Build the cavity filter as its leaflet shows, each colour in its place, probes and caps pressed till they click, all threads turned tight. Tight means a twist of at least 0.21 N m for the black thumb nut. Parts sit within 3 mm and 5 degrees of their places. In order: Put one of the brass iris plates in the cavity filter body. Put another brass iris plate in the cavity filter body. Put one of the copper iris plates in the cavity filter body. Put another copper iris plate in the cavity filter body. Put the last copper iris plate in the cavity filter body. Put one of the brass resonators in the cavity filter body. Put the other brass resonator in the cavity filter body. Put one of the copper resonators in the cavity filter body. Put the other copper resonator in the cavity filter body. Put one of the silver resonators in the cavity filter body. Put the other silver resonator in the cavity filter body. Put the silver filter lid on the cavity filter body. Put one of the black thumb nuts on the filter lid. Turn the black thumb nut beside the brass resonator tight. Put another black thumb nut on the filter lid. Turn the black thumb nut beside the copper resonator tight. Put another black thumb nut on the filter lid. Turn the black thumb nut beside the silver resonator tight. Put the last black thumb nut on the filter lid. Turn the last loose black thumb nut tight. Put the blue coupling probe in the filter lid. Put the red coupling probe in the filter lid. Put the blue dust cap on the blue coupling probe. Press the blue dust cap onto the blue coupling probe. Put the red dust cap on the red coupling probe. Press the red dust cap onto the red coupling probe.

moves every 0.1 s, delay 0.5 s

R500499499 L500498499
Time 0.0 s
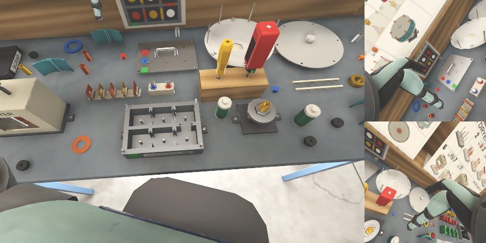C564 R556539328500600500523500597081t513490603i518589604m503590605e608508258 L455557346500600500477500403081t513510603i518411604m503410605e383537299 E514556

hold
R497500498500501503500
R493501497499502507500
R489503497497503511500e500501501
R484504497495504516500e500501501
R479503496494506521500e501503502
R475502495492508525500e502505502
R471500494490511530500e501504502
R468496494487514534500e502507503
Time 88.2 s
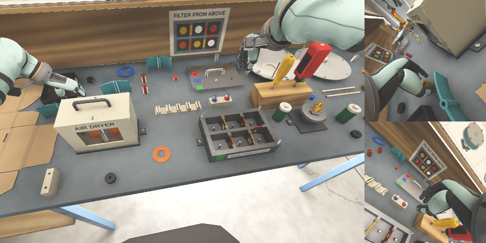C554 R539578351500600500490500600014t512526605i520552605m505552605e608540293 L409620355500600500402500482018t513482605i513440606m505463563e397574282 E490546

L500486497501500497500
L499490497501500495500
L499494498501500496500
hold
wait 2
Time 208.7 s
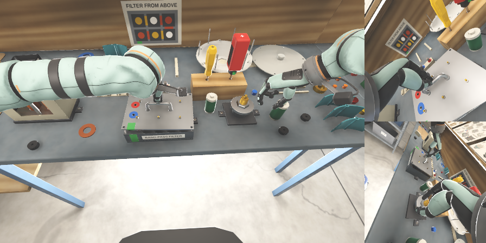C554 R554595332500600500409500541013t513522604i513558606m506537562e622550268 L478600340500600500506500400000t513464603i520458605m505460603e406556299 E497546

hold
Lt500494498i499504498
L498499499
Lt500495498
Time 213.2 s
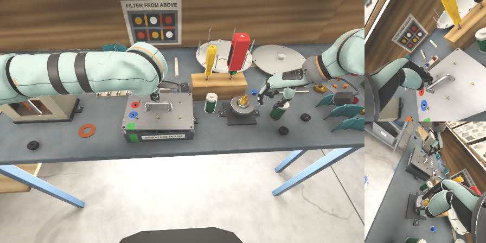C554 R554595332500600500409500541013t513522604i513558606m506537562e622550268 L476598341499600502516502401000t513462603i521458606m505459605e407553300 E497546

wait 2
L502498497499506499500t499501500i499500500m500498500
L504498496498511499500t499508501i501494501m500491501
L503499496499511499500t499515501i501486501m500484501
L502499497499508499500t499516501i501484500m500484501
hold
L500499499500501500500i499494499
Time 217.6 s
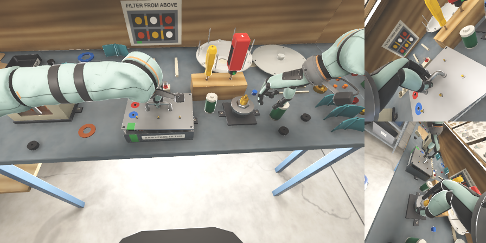C554 R554595332500600500409500541013t513522604i513558606m506537562e622549268 L478603340500600500500500400005t512468604i520451605m505451605e405558298 E497546

hold
L499495499
hold
hold
hold
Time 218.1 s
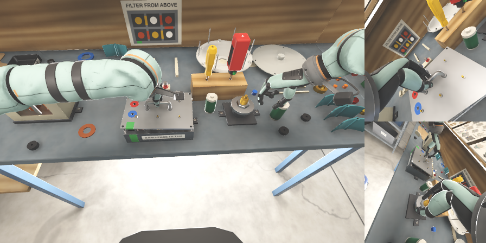C554 R554595332500600500409500541013t513522604i513558606m506537562e622549268 L478601339501600500502500400005t512468604i520451605m505451605e404557298 E497546

hold
L499498498
hold
hold
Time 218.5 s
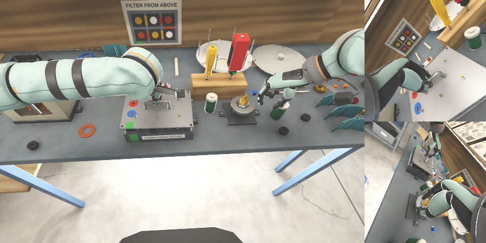C554 R554595332500600500409500541013t513522604i513558606m506537562e622549268 L477601339500600500505500400005t512468604i520451605m505451605e405556298 E497546

hold
hold
hold
hold
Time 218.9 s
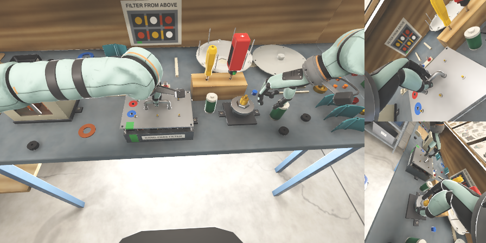C554 R554595332500600500409500541013t513522604i513558606m506537562e622549268 L477601339500600500505500400005t512468604i520451605m505451605e405556298 E497546

L500498499500499500500
L500500499
L500502499501499500500
L499502499
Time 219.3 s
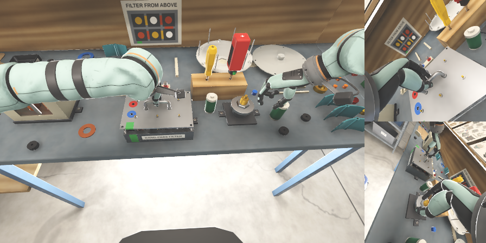C554 R554595332500600500409500541013t513522604i513558606m506537562e622549268 L477601339500600500505500400005t512468604i520451605m505451605e405556298 E497546

L499502498
L499502498
L499503499
L499502499
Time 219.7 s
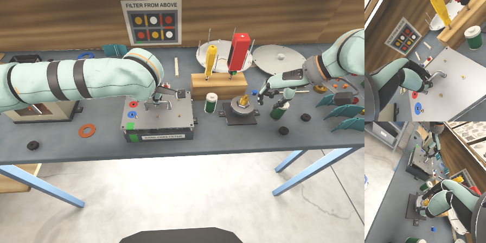C554 R554595332500600500409500541013t513522604i513558606m506537562e622549268 L477601340500600500506500400005t512468604i520451605m505451605e405557299 E497546

L499501499
L500502499
L500502498
L499501498
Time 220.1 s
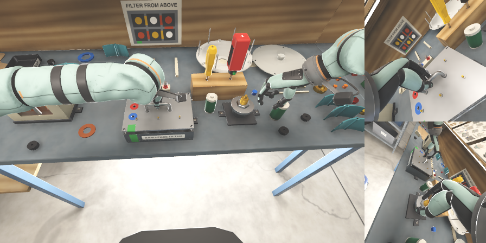C554 R554595332500600500409500541013t513522604i513558606m506537562e622549268 L477604340500600501507501400005t512468604i520451605m505451605e405558299 E497546

L499500499
hold
hold
hold
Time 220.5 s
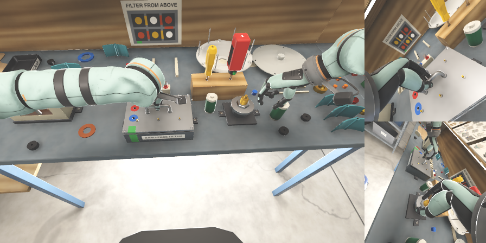C554 R554595332500600500409500541013t513522604i513558606m506537562e622549268 L478606340500600500507500400005t512468604i520451605m505451605e406560298 E497546

L499500499t501490497i499505499m500504499
Lt500499500i500499500m500500501
L499499499t500501500m500499500
Lt500502500i500498500m500498500
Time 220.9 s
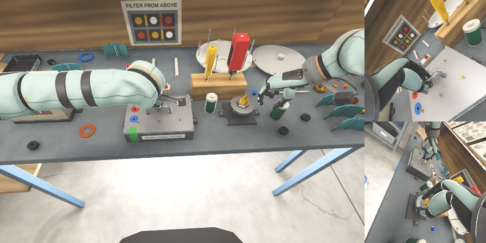C554 R554595332500600500409500541013t513522604i513558606m506537562e622549268 L478607340500600501507501400004t512468604i520451605m505451604e406560299 E497546

Lt500502500i500498500m500498499
Lt500502500i500497500m500497500
Lt500508500i500494500m500494500
Lt501507500i500496500m500496501
Li500497500m500497500
Lm500499500
hold
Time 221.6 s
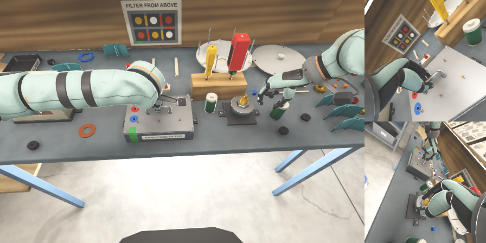C554 R554595332500600500409500541013t513522604i513558606m506537562e622550268 L478607340500600501507501400009t512471605i520449605m505449605e406560298 E497546

hold
hold
hold
L499495499
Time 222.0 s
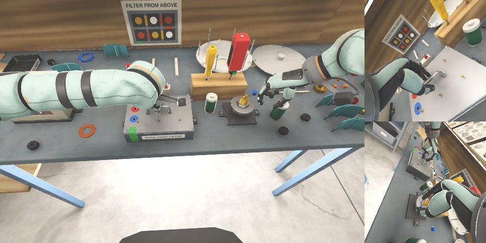C554 R554595332500600500409500541013t513522604i513558606m506537562e622550268 L478607340500600501507501400021t512477605i520444605m505444605e406560298 E497546

L499489498
L499487498
L499489499
L499493499
L499496499
hold
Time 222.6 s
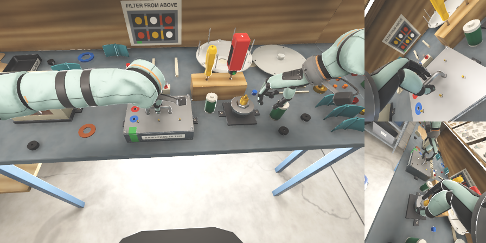C554 R554595332500600500409500541013t513522604i513558606m506537562e622550268 L477606340500600500507500400022t513478605i520444605m505443605e406560298 E497546

hold
L487493499500504500500t500502500i500497500m500498500
L473487498500509500500t500508500i500492500m500492500
L459488495500512499500t500510500i500490500m500490500
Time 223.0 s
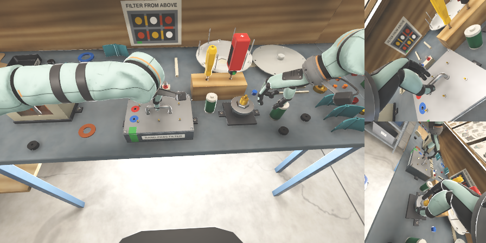C554 R554595332500600500409500541013t513522604i513558606m506537562e622550268 L477602340500600501507501400022t513478605i520444605m505443605e405557299 E497546

L451491492500515499500
L448496490500516500500
L447502488500516500500
L448506487500515500500
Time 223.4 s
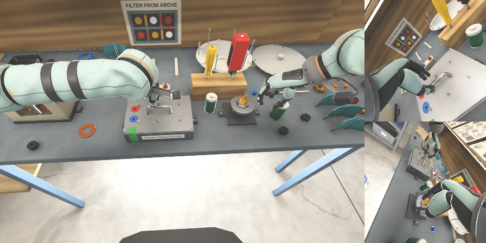C554 R554595332500600500409500541013t513522604i513558606m506537562e621549268 L473601340500600501502500400024t513479605i520442605m506442605e402557297 E497546

L450508486500515501500
L450509486500515501500
L450510485499515500500
L450511485499516500500
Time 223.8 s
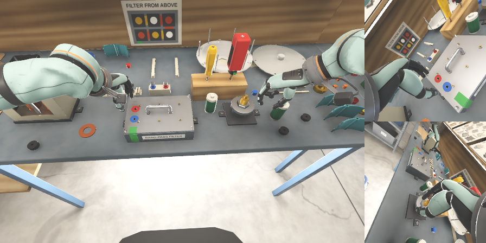C554 R554595332500600500409500541013t513522604i513558606m506537562e622550268 L453598336501600501480501402041t513487605i520434605m506433605e382556283 E497546

L451511485500516501500
L451512485500516501500
L451512485500516501500
L451514485500517501500
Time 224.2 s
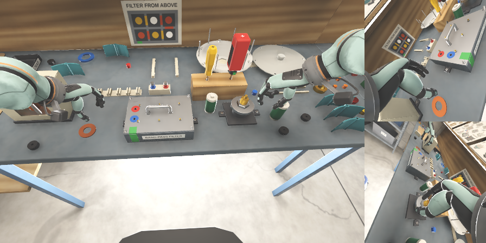C554 R554595332500600500409500541013t513522604i513558606m506537562e622550268 L430603331501600500458501409042t513488605i520433605m506433605e367552261 E497546

L454516485500517500500
L460516486500515500500
L467516487500513500500
L478513490500509500500
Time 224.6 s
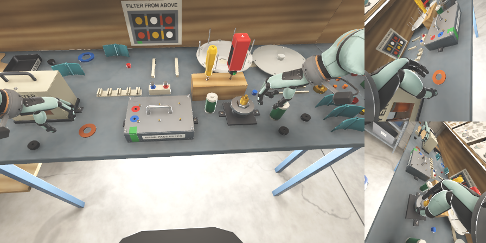C554 R554595332500600500409500541013t513522604i513558606m506537562e622550268 L408608324501600500437500422042t513488605i520433605m506433605e362544245 E497546

L488508493500506501500
L495503496
L499500498
hold
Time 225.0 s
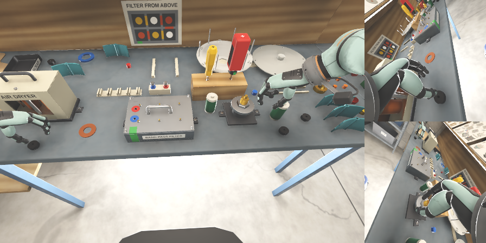C554 R554595332500600500409500541013t513522604i513558606m506537562e622550268 L388616318501600500421501439042t513488605i520433605m506433605e361544239 E497546

hold
hold
hold
L501498499
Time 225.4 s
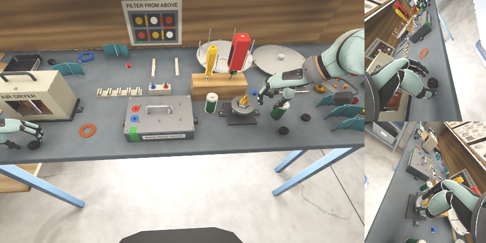C554 R554595332500600500409500541013t513522604i513558606m506537562e622550268 L383620316500600500417500445042t513488605i520433605m506433605e361547239 E497546

L502498500
hold
hold
hold
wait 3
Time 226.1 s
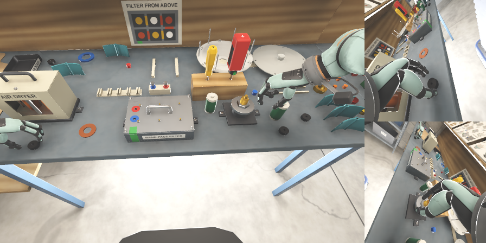C554 R554595332500600500409500541013t513522604i513558606m506537562e622550268 L383620316500600500417500445042t513488605i520433605m506433605e361547239 E497546

L500504499
L499509499
L499509499
L500507499501500500500
L500503498
hold
L501498499
Lt500496500i500503500m500503500
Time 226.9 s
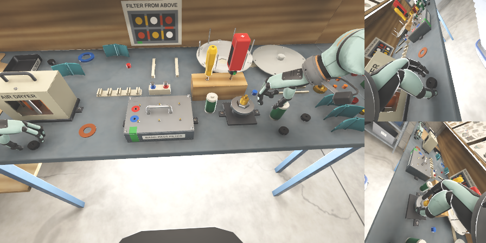C554 R554595332500600500409500541013t513522604i513558606m506537562e622550268 L383622316500600500417500445042t513488605i520433605m506433605e361548239 E497546

Lt500493500i500505500m500505500
hold
Lt500495500i500505500m500505500
Lt500495500i500505500m500505500
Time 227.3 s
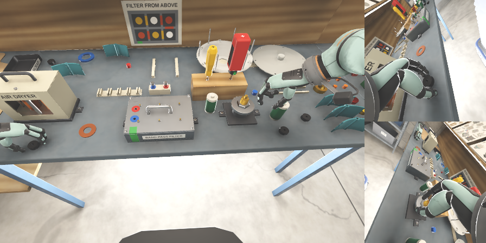C554 R554595332500600500409500541013t513522604i513558606m506537562e622550268 L383624316500600500417500445042t513488605i520433605m506433605e361550239 E497546

Lt500496500i500505500m500505500
Lt500495500i500505500m500505500
Lt500495500i500505500m500505500
Lt500500499i500503500m500499500
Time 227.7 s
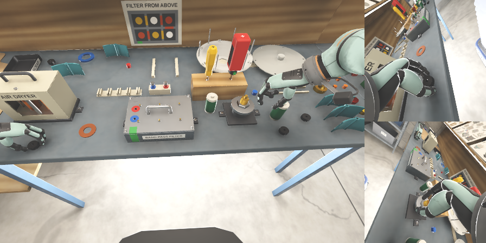C554 R554595332500600500409500541013t513522604i513558606m506537562e622550268 L383624316500600500417500445032t513482605i520438605m505438605e361550239 E497546

Lt500495498i500501499m500501499
Lt501490497i499502499m500503498
Lt501489498i499503499m500505499
Lt501492498m500504499
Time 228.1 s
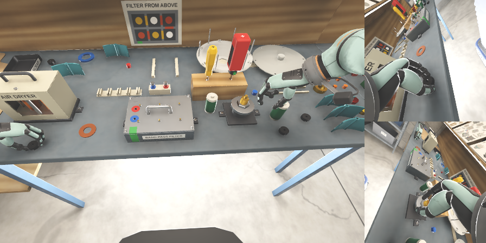C554 R554595332500600500409500541013t513522604i513558606m506537562e622550268 L383624316500600500417500445023t513479605i520443605m506443605e361550239 E497546

hold
hold
L505488501500496500500i500505499
L512477504500492500500
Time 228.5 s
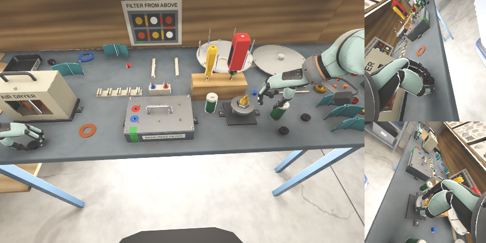C554 R554595332500600500409500541013t513522604i513558606m506537562e622550268 L383624316500600500417500445022t513477604i520443605m506443605e361550239 E497546

L522474509500488500500
L530476514500484500500t500491498
L536480518500482500500t500490498i499505499m499505498
L540484521500482500500
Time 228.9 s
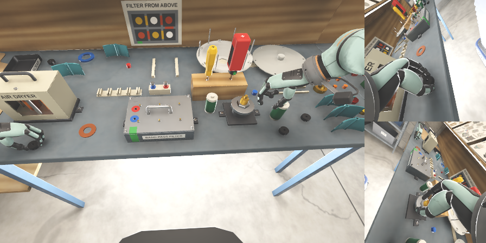C554 R554595332500600500409500541013t513522604i513558606m506537562e622550268 L383624316500600500417500444022t513477604i520443605m506443605e361550239 E497546

L543487524500482499500t501490498
L543489526500482499500
L544490528501481500500
L544490528501481500500
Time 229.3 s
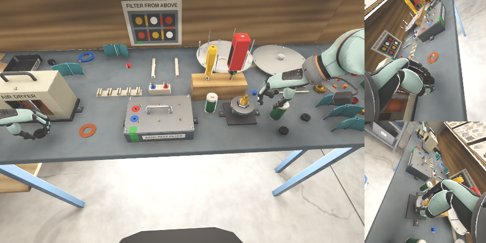C554 R554595332500600500409500541013t513522604i513558606m506537562e622550268 L394614322500600500430500428021t513477604i520443605m506443605e361544240 E497546

L544490528501481500500
L544491528501481500500
L544493526501482499500
L542496523500482499500
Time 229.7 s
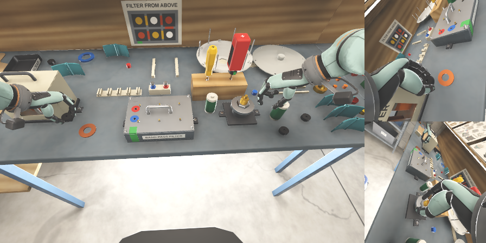C554 R554595332500600500409500541013t513522604i513558606m506537562e622550268 L413609333500600499452499412021t513477604i520443605m505443605e363548250 E497546

L540501518500482500500
L537505513500484500500e536506534
L527506507500488500500
L516505503500492500500
